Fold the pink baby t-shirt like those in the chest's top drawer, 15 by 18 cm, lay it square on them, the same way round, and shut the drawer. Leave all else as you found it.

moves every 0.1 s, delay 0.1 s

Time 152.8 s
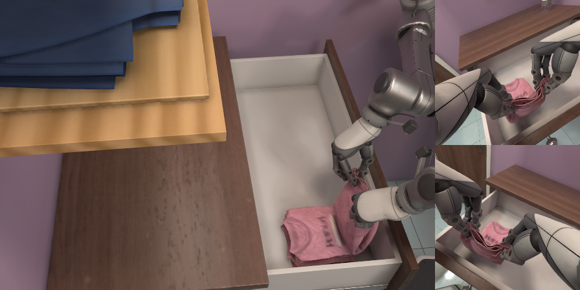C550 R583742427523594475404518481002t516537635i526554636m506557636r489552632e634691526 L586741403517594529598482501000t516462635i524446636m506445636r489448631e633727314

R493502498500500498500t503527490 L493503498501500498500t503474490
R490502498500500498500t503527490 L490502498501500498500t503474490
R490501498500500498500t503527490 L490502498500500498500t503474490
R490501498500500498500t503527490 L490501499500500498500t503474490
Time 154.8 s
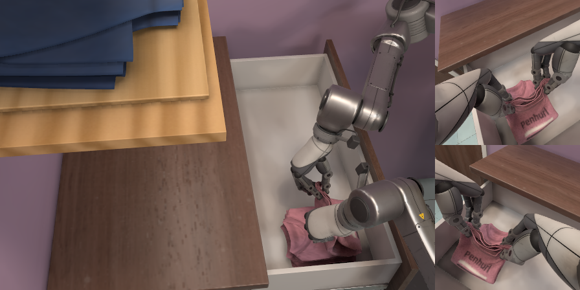C550 R563753425539589477408535482002t516537635i526554636m506557636r489552632e622690513 L565753401534589531594465500000t516462635i524446636m506445636r489448631e627723317

R494508499501500498500t503527490 L494508498500499498500t503474490
R494508499501500498500t503527490 L494508498500499498500t503474490
R494507499500500498500t503527490 L493508499500500498500t503474490
R495507499t503527490 L495507500t503474490
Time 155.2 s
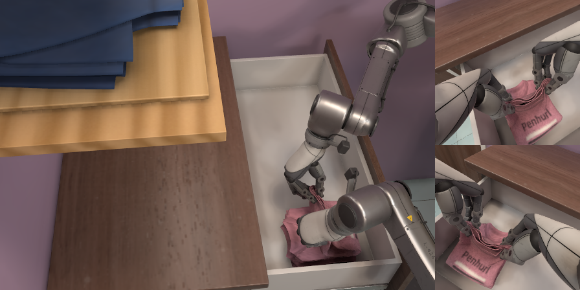C550 R560757425542588478410538481002t516537635i526554636m506556636r489552632e620691510 L562756401536588531592461501000t516462635i524446636m506445636r489448631e625722318

R496508499500500499500t503527490 L497508499500500499500t503474490
R498508500501500499500t503527490 L498509499t503474490
R498508499t503527490 L497508499501500499500t503474490
R498508499500500499500t503527490 L497508499t503474490
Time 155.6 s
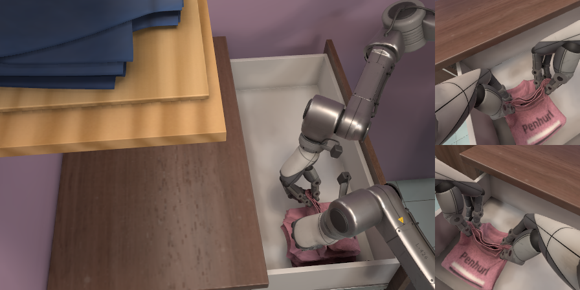C550 R559761425544587478410540482002t516537635i526554636m506556636r489552632e619692507 L560760400538587531592460500000t516462635i524446636m506445636r489448631e625722319

R498508499500500499500t503527490 L497508499500500499500t503474490
R497508500t503527490 L497509500t503474490
R497507500500500499500t503527490 L497508500500500499500t503474490
R499505500t503527490 L499505499t503474490
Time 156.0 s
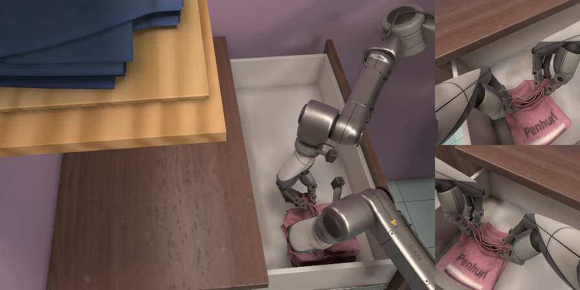C550 R557765425545586478411542481002t516537635i526554636m506556636r489552632e619694505 L559764400540586532591458500000t516462635i524446636m506445636r489448631e625722321

Rt503527490 Lt503474490
Rt503527490 Lt503474490
Rt503527490 Lt503474490
Rt503527490 Lt503474490
